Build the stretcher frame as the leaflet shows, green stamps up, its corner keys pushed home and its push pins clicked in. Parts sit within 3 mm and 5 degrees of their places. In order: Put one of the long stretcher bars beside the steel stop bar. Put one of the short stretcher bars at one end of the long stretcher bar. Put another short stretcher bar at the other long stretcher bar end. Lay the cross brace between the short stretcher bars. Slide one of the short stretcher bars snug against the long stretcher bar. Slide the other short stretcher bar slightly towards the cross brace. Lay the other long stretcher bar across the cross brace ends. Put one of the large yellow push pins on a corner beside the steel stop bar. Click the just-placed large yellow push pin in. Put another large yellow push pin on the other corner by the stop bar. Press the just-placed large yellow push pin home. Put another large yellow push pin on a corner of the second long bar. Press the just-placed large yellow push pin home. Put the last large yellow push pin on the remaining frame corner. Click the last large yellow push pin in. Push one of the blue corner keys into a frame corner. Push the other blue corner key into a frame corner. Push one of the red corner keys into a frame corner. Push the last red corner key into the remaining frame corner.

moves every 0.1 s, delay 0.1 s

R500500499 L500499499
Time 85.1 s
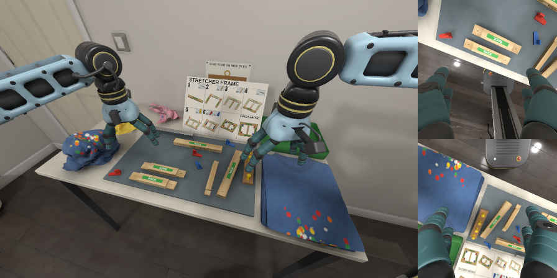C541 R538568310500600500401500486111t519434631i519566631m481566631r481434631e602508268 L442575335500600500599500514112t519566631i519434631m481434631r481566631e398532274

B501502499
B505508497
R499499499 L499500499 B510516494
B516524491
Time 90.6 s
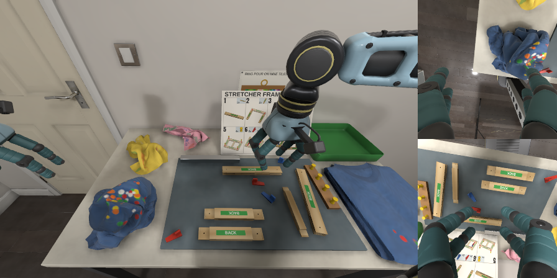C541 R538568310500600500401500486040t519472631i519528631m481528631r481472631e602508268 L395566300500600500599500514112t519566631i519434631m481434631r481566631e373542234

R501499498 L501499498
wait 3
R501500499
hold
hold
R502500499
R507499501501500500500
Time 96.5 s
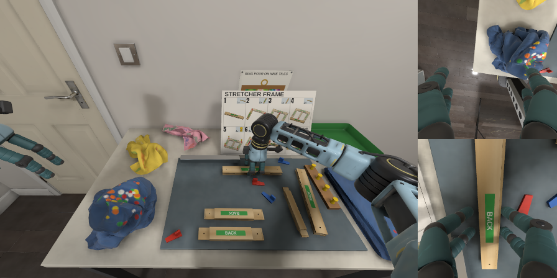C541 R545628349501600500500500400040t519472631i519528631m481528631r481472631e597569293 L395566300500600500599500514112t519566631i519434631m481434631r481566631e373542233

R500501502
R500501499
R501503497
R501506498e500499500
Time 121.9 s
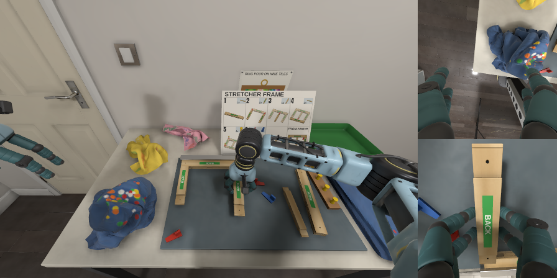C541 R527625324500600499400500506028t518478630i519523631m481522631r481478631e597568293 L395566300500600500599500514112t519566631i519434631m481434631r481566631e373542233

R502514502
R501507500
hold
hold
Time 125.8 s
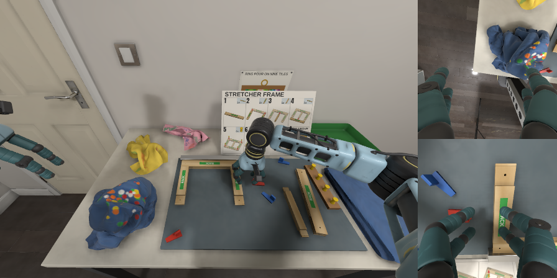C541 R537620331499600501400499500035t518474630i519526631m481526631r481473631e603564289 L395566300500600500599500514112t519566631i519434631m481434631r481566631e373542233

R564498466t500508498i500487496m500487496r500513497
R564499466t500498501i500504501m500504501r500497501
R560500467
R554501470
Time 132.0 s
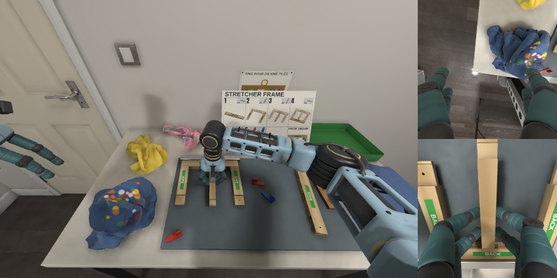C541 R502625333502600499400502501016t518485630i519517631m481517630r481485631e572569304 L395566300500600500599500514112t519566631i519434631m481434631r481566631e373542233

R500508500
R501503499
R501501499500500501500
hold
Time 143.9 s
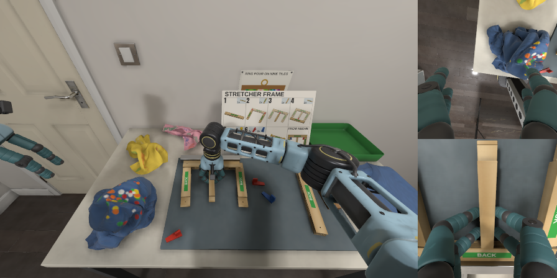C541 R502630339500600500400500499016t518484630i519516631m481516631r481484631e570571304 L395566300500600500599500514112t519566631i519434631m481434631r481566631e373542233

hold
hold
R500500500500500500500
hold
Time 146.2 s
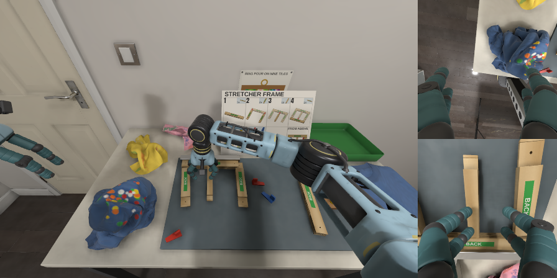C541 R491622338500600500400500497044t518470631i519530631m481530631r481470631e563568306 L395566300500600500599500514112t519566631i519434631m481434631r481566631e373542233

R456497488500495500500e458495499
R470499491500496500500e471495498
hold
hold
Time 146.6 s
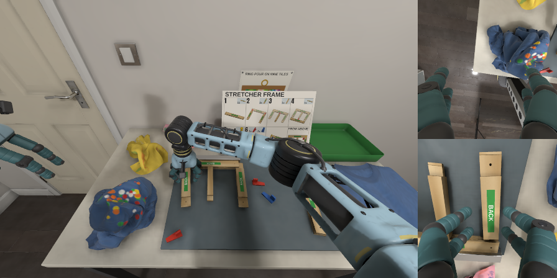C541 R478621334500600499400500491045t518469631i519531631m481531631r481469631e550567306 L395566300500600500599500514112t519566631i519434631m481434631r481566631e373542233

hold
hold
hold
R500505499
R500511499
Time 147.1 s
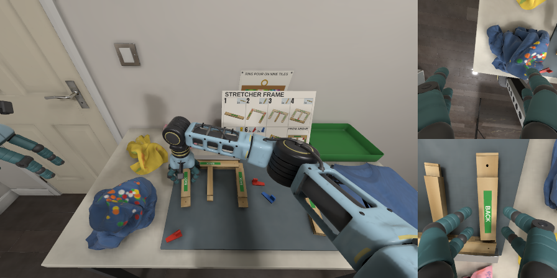C541 R477621334500600500400500490045t518469631i519531631m481531631r481469631e548567306 L395566300500600500599500514112t519566631i519434631m481434631r481566631e373542233

R500517499501500501500
R501520499
R501518499
R501514499
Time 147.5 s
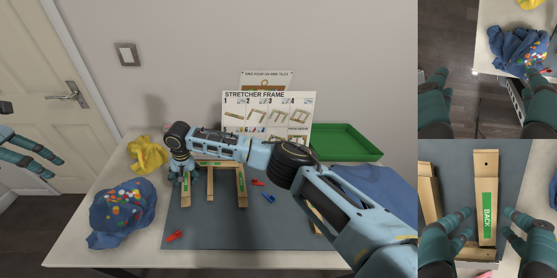C541 R476626334500600500400500491045t518469631i519531631m481531631r481469631e548569305 L395566300500600500599500514112t519566631i519434631m481434631r481566631e373542233

R501509499
hold
hold
Rt500505500i500495500m500495500r500505500
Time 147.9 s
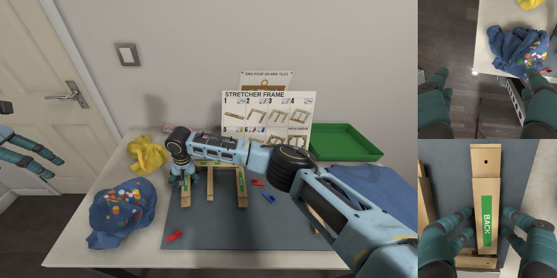C541 R476630334499600500400499490045t518469631i519531631m481531631r481469631e548571305 L395566300500600500599500514112t519566631i519434631m481434631r481566631e373542233

hold
Rt500506500i500495500m500494500r500505500
Rt500506500i500495500m500494500r500505500
Rt500506500i500495500m500494500r500505500
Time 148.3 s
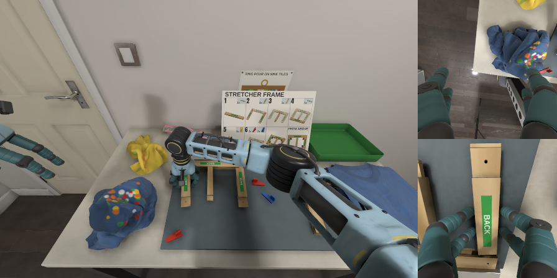C541 R476630334499600500400499490036t518474631i519527631m481526631r481473631e548571305 L395566300500600500599500514112t519566631i519434631m481434631r481566631e373542233

Rt500503500i500495500m500494500r500505500
Rt500502499i500499500m500498499r500501500
Rt500508497i500490497m500489496r500510497
Rt500514495i500481493m500479492r500519493
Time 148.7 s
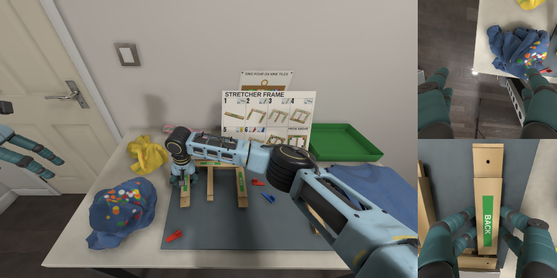C541 R476630334499600500400499490031t518477631i519524631m481524632r481476631e548571305 L395566300500600500599500514112t519566631i519434631m481434631r481566631e373542233

Rt500518493i500475490m500474489r500525490
Rt500517494
hold
Rr500523491
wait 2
R500499500500501500500
R499499500500502500500
R498499500500504500500
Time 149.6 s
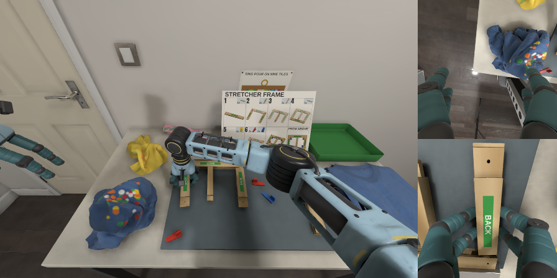C541 R476630334499600500400499491028t518479631i519523631m481523631r481478631e548571305 L395566300500600500599500514112t519566631i519434631m481434631r481566631e373542233

R498499500500504500500
R497500500500504501500
R497500500500504501500
R498500500500504501500
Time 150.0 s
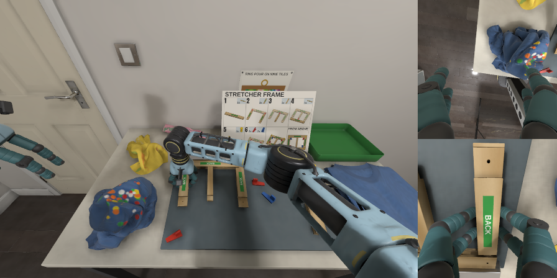C541 R475630335499600500400499495028t518479631i519523631m481522631r481478631e546571305 L395566300500600500599500514112t519566631i519434631m481434631r481566631e373542233

R498500501500504500500
R499500503
R500499504
R501499504
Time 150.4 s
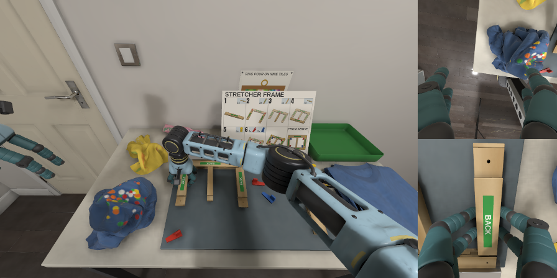C541 R474630336499600500400499499028t518479631i519523631m481522631r481478631e545571304 L395566300500600500599500514112t519566631i519434631m481434631r481566631e373542233

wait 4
Rt500512496i500481493m500481493r500518493
Rt500504499i500493498m500493498r500506498
Rt500499500i500501500m500501500r500499500
Rt500497500i500503500m500503500r500497500
Rt500495500i500505500m500505500r500495500
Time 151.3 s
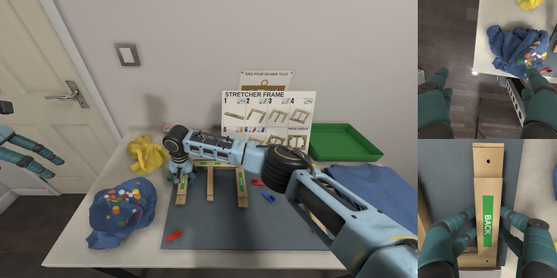C541 R474630336499600500400499499030t518478631i519524631m481524631r481477631e544571304 L395566300500600500599500514112t519566631i519434631m481434631r481566631e373542233

Rt500492500i500507500m500507500r500493500
Rt500494500i500504500m500505500
Rr500497500
hold
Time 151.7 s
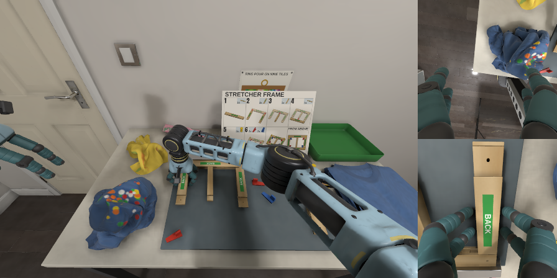C541 R474630336499600500400499500043t518470631i519530631m481530631r481471631e544571304 L395566300500600500599500514112t519566631i519434631m481434631r481566631e373542233

R501496499
R501492498
R502486498
R505481499i500501500r500499500
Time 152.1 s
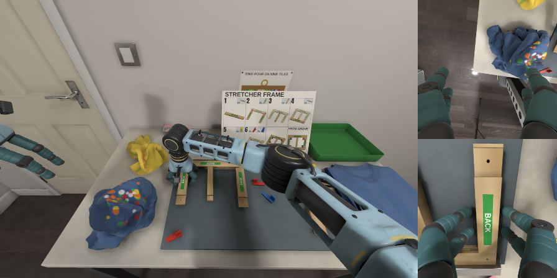C541 R474629336499600500400499500044t518469631i519530631m481530631r481470631e545571304 L395566300500600500599500514112t519566631i519434631m481434631r481566631e373542233

R518479499500501500500
R534480499
R550486499500502500500e549496504
R561491499500502500500e558497501
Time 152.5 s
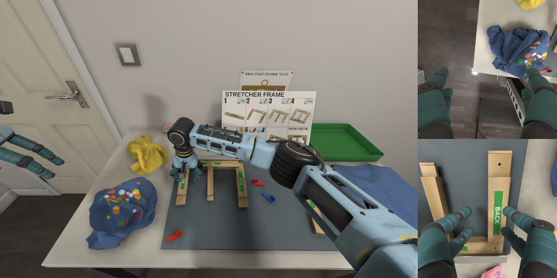C541 R481623336499600500400499500045t518469631i519531631m481530631r481469631e550569306 L395566300500600500599500514112t519566631i519434631m481434631r481566631e373542233

R567496498500502500500
R569498498499502499500
R569499498499502499500
R568500498499503499500
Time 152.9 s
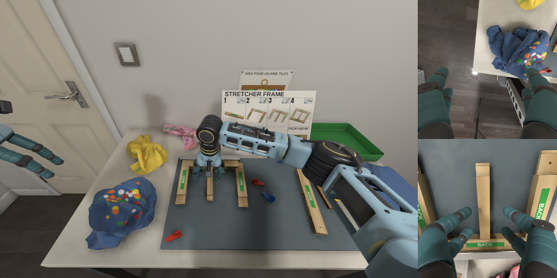C541 R502621336499600501400499503045t518469631i519531631m481530631r481469631e570568305 L395565300500600500599500514112t519566631i519434631m481434631r481566631e373542233

R567501498
R564500498499502499500
R554500499
R541500498
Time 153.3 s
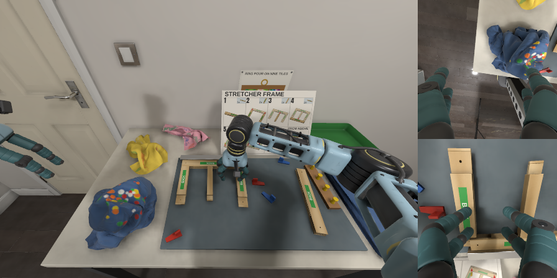C541 R523621336499600500400499505045t518469631i519531631m481530631r481469631e589567298 L395566300500600500599500514112t519566631i519434631m481434631r481566631e373542233

R524500499500501500500
R512500499
hold
hold
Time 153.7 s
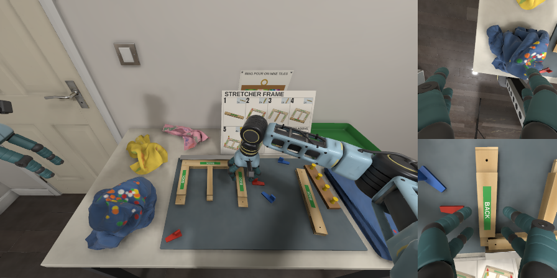C541 R531621336499600500400499506045t518469631i519531631m481530631r481469631e596567294 L395566300500600500599500514112t519566631i519434631m481434631r481566631e373542233

hold
R500505499499500499500e498497502
R500511499e497500502
R500517499
R500521499
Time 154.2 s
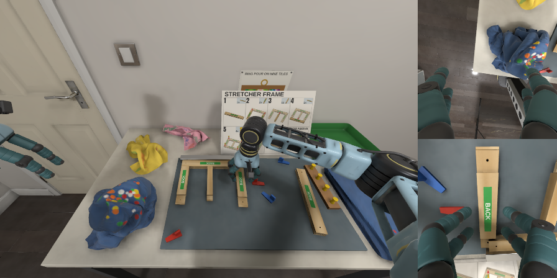C541 R532623335500600500400500506045t518469631i519531631m481530631r481469631e596566294 L395566300500600500599500514112t519566631i519434631m481434631r481566631e373542233

R500519499
R501515499
R501509499
hold
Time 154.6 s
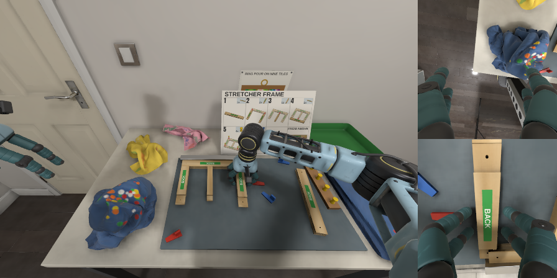C541 R531629335500600499400500506045t518469631i519531631m481530631r481469631e595569294 L395566300500600500599500514112t519566631i519434631m481434631r481566631e373542233

hold
Rt500505500i500495500m500495500r500505500
hold
Rt500505500m500495500
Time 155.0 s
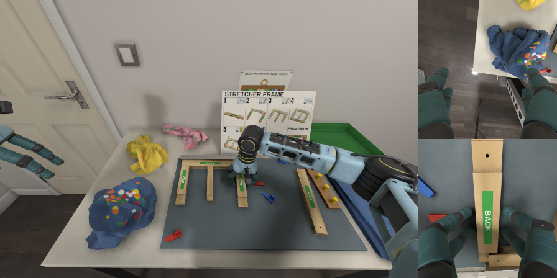C541 R531630335500600499400500506043t518470631i519530631m481530631r481470631e595569294 L395566300500600500599500514112t519566631i519434631m481434631r481566631e373542233

Rt500504500i500495500m500495500r500505500
Rt500504500i500495500m500495500
Rt500504500i500495500m500495500r500504500
Rt500501500i500499500m500499500r500501500
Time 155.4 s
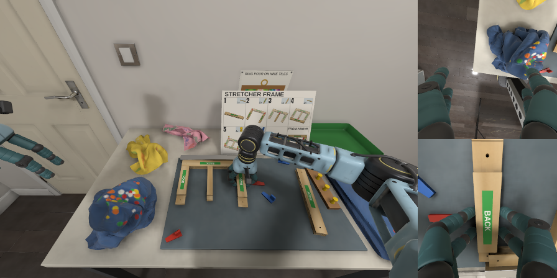C541 R531630335500600499400500506032t518476631i519524631m481524631r481476631e595569294 L395566300500600500599500514112t519566631i519434631m481434631r481566631e373542233

Rt500506498i500490497m500490497r500510497
Rt500512496i500481494m500481493r500519494
Rt500516495i500475491m500475490r500525491
Rt500515495i500476491r500523491
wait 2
R497499500500499500500
R494500500500497500500
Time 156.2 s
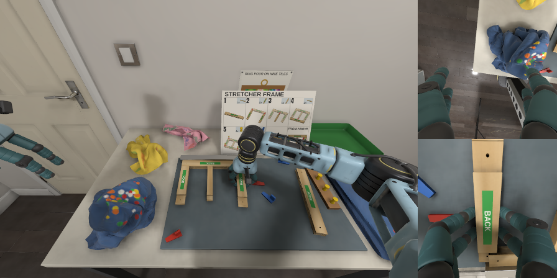C541 R531630335500600499400500506028t518478630i519522631m481522631r481478631e595569294 L395566300500600500599500514112t519566631i519434631m481434631r481566631e373542233

R491500500500496500500
R491500501500496500500
R493500503500496500500
R495500505
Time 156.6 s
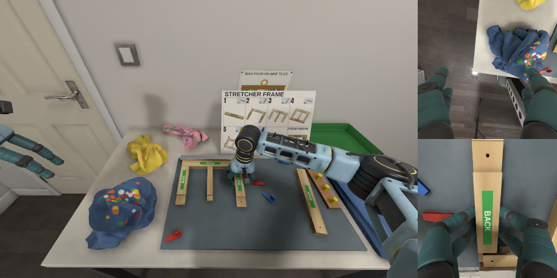C541 R529630336500600499400500503028t518478630i519522631m481522631r481478631e593570295 L395566300500600500599500514112t519566631i519434631m481434631r481566631e373542233

hold
hold
hold
hold
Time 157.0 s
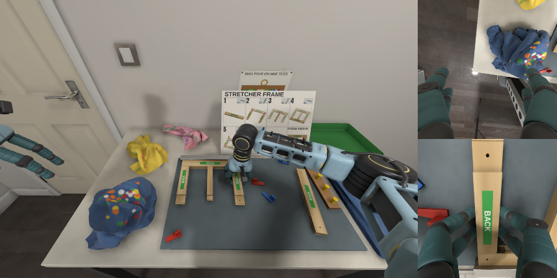C541 R528630337500600499400500500028t518478630i519522631m481522631r481478631e592570296 L395566300500600500599500514112t519566631i519434631m481434631r481566631e373542233

R501500500t500507498i500488496m500488496r500512496
Rt500499500i500499500m500500499r500501500
Rt500498500i500502500m500502500r500498500
Rt500496500i500504500m500504500r500496500
Rt500494500i500507500m500507500r500494500
Rt500494500r500494500
Ri500504500r500496500
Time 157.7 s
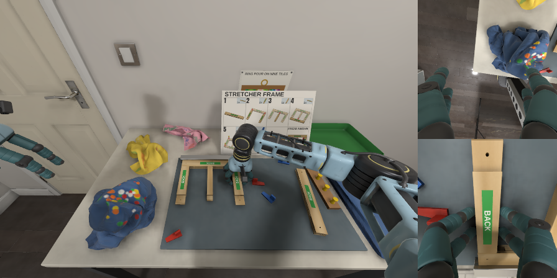C541 R528630337500600499400500500037t518473631i519527631m481527631r481473631e592570296 L395566300500600500599500514112t519566631i519434631m481434631r481566631e373542233

hold
R501497499
R501494499
R501489498
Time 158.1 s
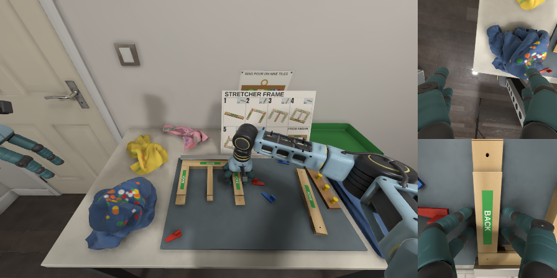C541 R528630337500600499400500500044t518470631i519530631m481531631r481470631e592570296 L395566300500600500599500514112t519566631i519434631m481434631r481566631e373542233

R502483498
R510479494500501500500
R523479488500502500500
R538483480500503500500
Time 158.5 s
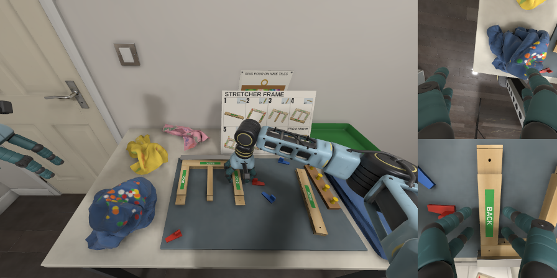C541 R529624336500600499400500501045t518469631i519531631m481531631r481470631e593568296 L395566300500600500599500514112t519566631i519434631m481434631r481566631e373542233

R550489474500504500500
R558495471499505500500
R561498469499505500500
R561499469499505500500
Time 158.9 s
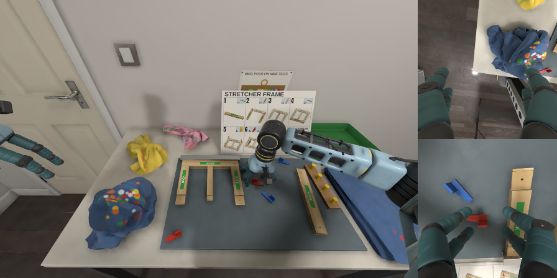C541 R545621328500600500400500506045t518469631i519531631m481531631r481470631e606565286 L395566300500600500599500514112t519566631i519434631m481434631r481566631e373542233

R562500468499505499500
R562500468500505499500
R562500468499505499500
R561500468499505499500
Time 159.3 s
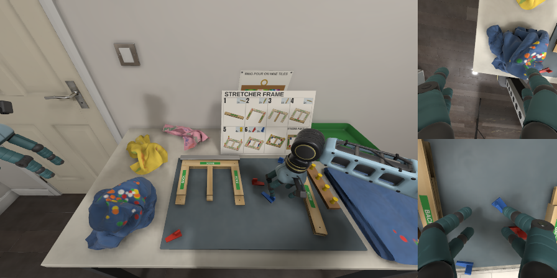C541 R566621318500600500401500511045t518469631i519531631m481531631r481470631e619558268 L395566300500600500599500514112t519566631i519434631m481434631r481566631e373542233

R559500469499505500500
R552500473500504500500
R542500478500504500500
R528499485e501492475
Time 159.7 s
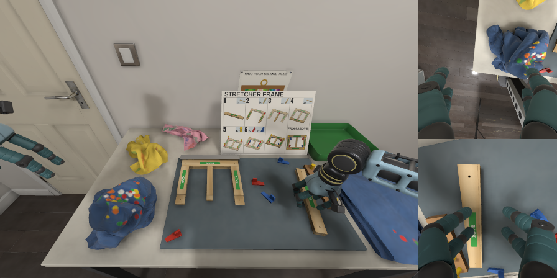C541 R584621309499600500401499516045t518469631i519531631m481531631r481470631e625549248 L395566300500600500599500514112t519566631i519434631m481434631r481566631e372542234

R515499492e500499488
Re500501496
hold
hold
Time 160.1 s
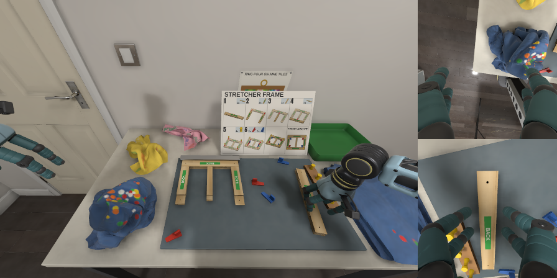C541 R590621306499600499402500518045t518469631i519531631m481531631r481470631e625547241 L395566300500600500599500514112t519566631i519434631m481434631r481566631e372542234

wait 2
R500500499
R500503499
R499508499
R499514498
